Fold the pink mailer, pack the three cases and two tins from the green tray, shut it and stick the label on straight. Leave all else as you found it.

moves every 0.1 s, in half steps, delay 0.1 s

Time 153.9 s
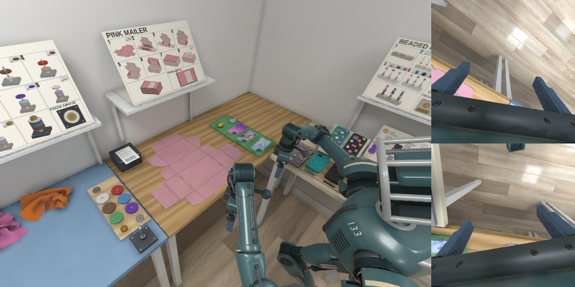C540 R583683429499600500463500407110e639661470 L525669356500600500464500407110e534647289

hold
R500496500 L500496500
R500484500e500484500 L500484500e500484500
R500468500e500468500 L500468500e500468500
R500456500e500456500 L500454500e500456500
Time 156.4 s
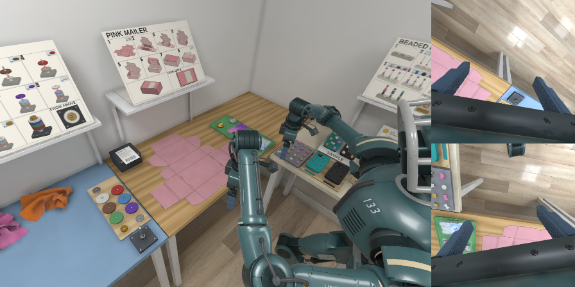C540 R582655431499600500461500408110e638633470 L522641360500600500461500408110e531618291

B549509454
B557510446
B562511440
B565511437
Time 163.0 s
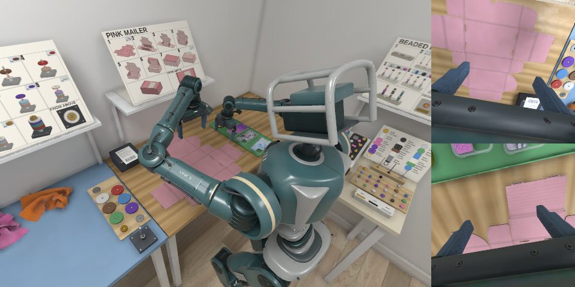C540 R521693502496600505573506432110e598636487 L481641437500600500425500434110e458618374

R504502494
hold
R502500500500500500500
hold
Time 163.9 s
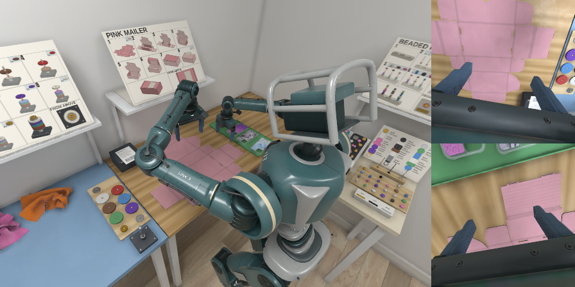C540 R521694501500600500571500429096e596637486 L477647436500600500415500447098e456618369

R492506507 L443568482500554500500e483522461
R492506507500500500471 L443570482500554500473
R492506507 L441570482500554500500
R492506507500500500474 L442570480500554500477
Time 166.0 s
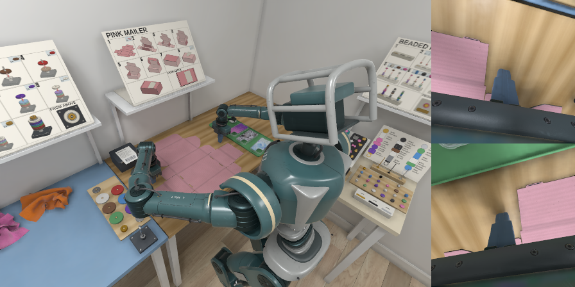C540 R517709505500600500571500429000e588643483 L434709422500600500429500571000e450641350

R502516500 L502518500
R502516500 L502516500
R504514498 L504514498
R506510496 L506510496
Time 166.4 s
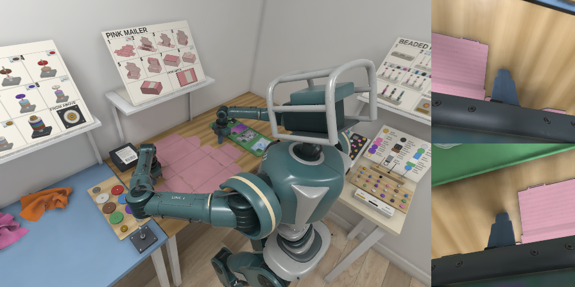C540 R517712505500600500571500429000e588644483 L434712422500600500429500571000e451643351

R508510493 L506508494
R511510489 L507510491500500498500
R513510487 L511510489
R515510487 L515510487
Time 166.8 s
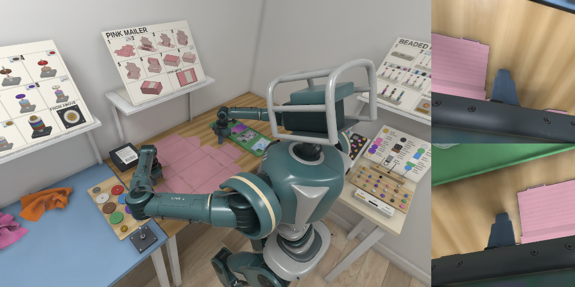C540 R517712505499600501571501430000e589644483 L434713422499600501429499570000e451643349

R519510481 L523510478
R526508474 L530508470
R532508470 L533508464
R532508470498498498500 L533510464498498498500
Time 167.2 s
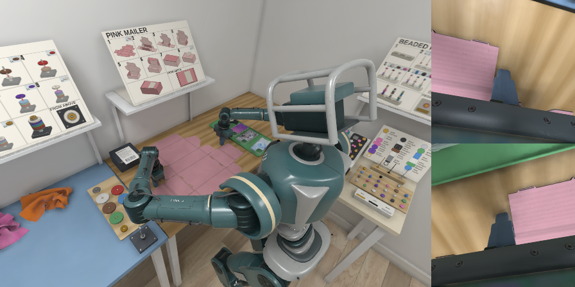C540 R520712502499600501571501430000e593644484 L438713419499600501429499571000e450643346

R532508470 L534508466
R532506470 L536508465
R530506470 L535508463498498498500
R528506472 L534508466
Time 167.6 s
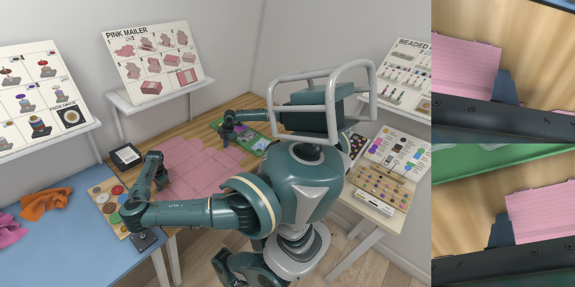C540 R525712497499600502572502430000e600645485 L443713414499600501429498570000e449643339

R521504480 L522508476
hold
R504504496498498498500
hold
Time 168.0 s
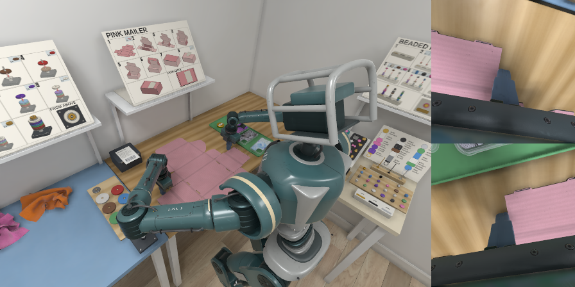C540 R529712493499600501572501430000e604645486 L447713409499600502428498570000e449643335

R502504498498500498500
hold
hold
R497476482502500502514 L515482513499500492500
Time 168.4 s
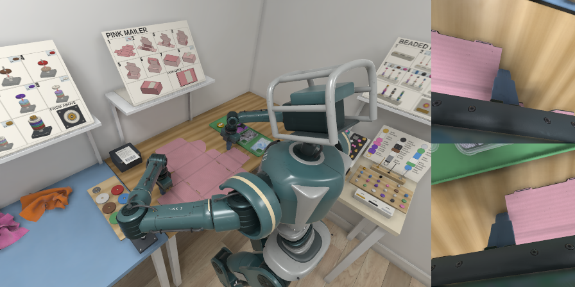C540 R529712493500600500572500431000e604645486 L447713409499600501428498570000e449643335

R493452460504500504517 L530460530503502484500
R495448432507500510500 L554458548508502477500
R505468407509502509518 L578478549510502473500
R513480395509502509500 L592490550510504469500
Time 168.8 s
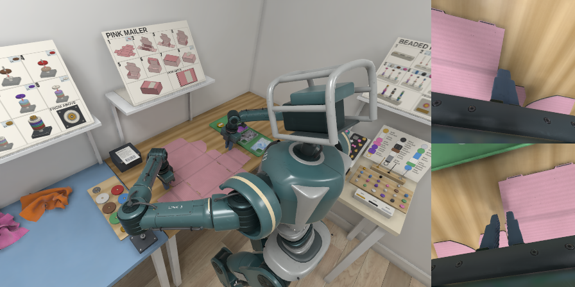C540 R528705485497600503572505431017e606642487 L453707414509600504429503570000e449643338

R514482391509500509512e502498500 L594492549512504469500e504512530
R512482393509500511500e490498501 L592492550512504469500e508518529
R512482393511500511511 L592490550512504469500e510526529
R512488391511500509500 L594492549512504469500e512528531
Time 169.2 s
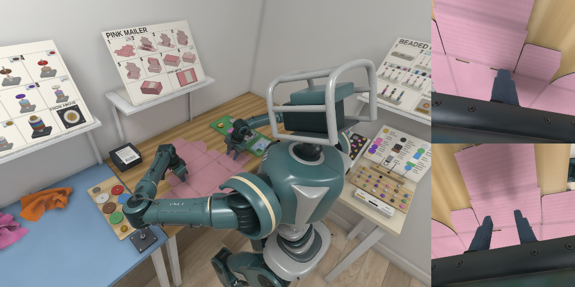C540 R531702466490599510571514431038e607642487 L471705424527596510432512572000e450646345

R510492391509500509503 L590494548512504471500e512524531
R508506393509500509500 L579512542510502473500
R504518393509500509500 L565528533508502477500
R500532394509500507500 L537532519
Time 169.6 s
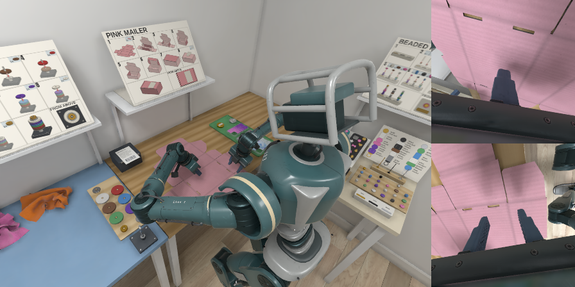C540 R533700440481596519569527433050e596646484 L491705435549585517438521576000e453652352

R499534404507500508500 L513522507504500496500
R502522438 L500516500
L500516498
R500502498500500500500 L500510500
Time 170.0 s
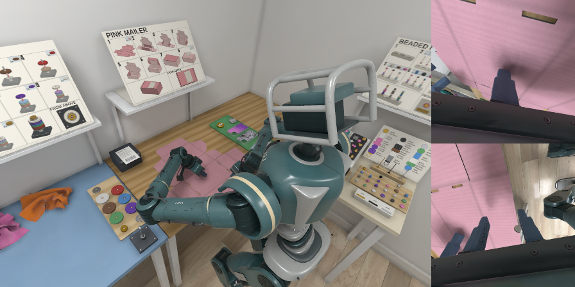C540 R533705422476594523568533434050e580655476 L496710437555582519440523577000e456657353

hold
hold
hold
R498518502 L500508500
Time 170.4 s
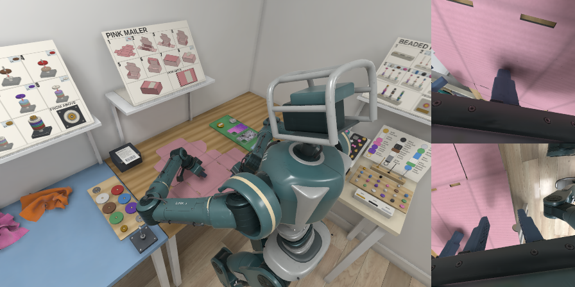C540 R533705421476594524567534434050e580655476 L496711437554582519440522577000e456657353

R498534502500502500500 L500510500
R496540504
R491534509
R487520515
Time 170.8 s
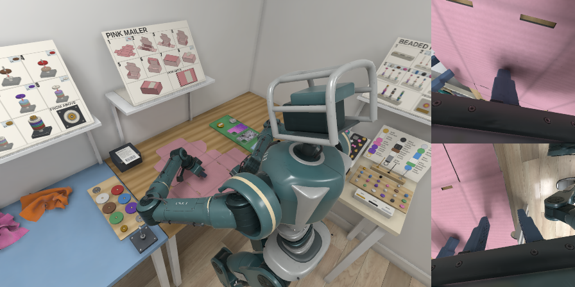C540 R532712421476594524567534434050e581658475 L496711437555581519440522577000e456657353

R483504517
R483478515
R487458511
R481448517
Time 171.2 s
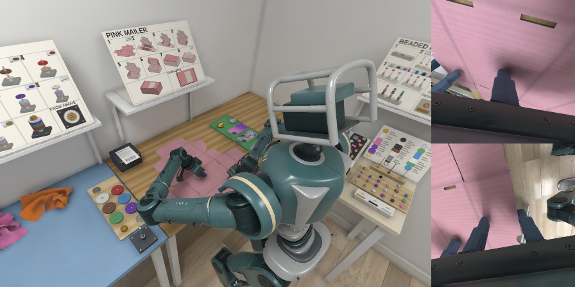C540 R530712424476594524567533434050e582657476 L496711437554582520440522577000e456657353

R474448524498500498500
R466454531491502493500
R462462533487502487500
R461474537481502481500
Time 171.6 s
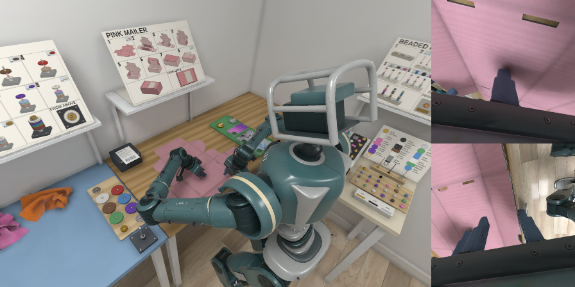C540 R526701428481596519569527432051e582651478 L496711438554582520439521577000e456657353

R461482537474500478500
R461492539474500476500
R461500539474502474500
R463510537474502474500
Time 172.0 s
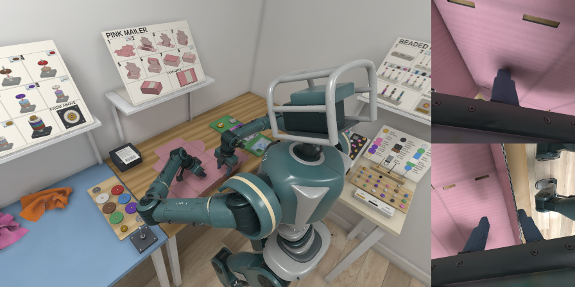C540 R518698435498600502571502430050e581648479 L496711438554582520439521577000e456657353

R465518537474500476500
R466526532476500478500
R472528528483500481495
R494516506496500496500e494498496
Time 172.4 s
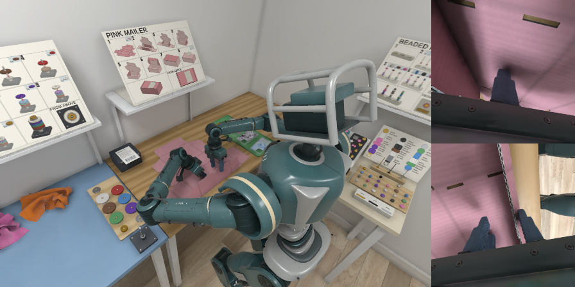C540 R511702442517597483569476432050e575649476 L496711438554582520439521577000e456657353

R519500483511500511491
R534492469519500519500
R536494465519502519488
R532500470515500515500
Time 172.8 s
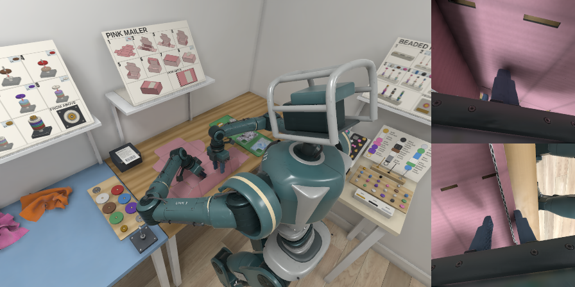C540 R515702438510599490570486430033e577648477 L496711438554582520439521577000e456657353

R526508474511500511483
R523512478509500509500
R519512483509500507500
R511508489
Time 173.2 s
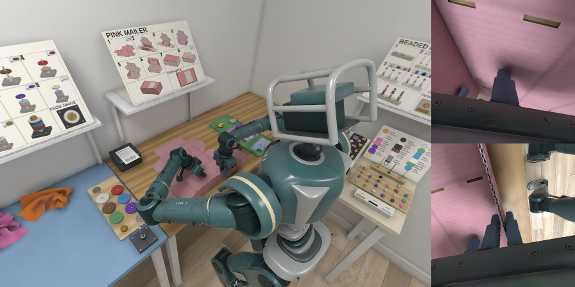C540 R520703433501600498571498430012e581649478 L496711438554582520439521577000e456657353

R504504496
hold
R500500500500500500488
R500500500
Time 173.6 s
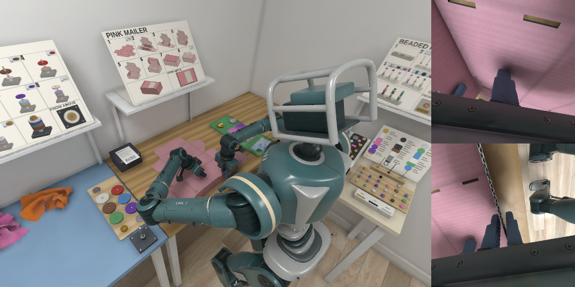C540 R521704432500600500571500430012e582650478 L496711438554582520439521577000e456657353

hold
hold
L500508498
R504502498 L502492496
L504476494498502502500
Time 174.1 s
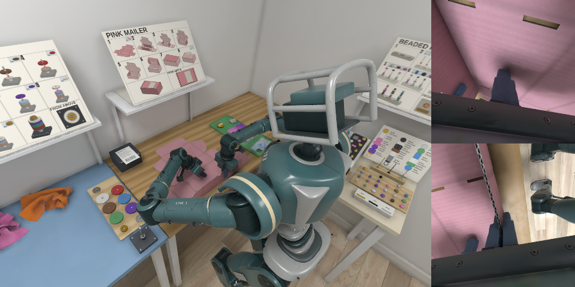C540 R521704433499600501571501430003e582650478 L496711437555581520440522577000e456657353

R502504500 L504476494
R502506500
hold
hold
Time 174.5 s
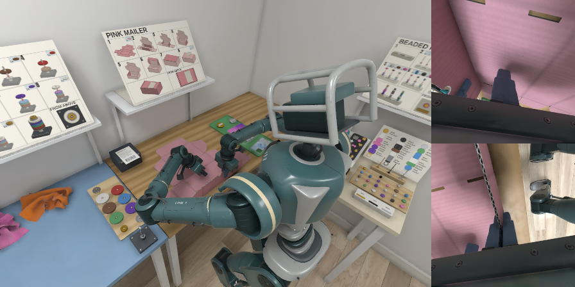C540 R521704432500600500571500430003e582650478 L497707436554582519440522577000e455655353

L474494470492498523500
L449486437481494545500
L434482422478492558500
L436486418478494558500
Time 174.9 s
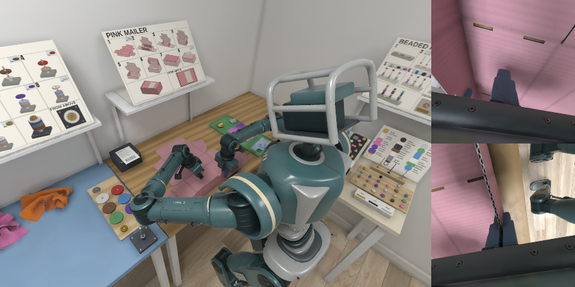C540 R521704432500600500571500430003e582650478 L490705428535593513434515574000e453651350

L437488410479496550500e483452463
L443490400483496539500
L454494391490496525500
L474498388495498510500
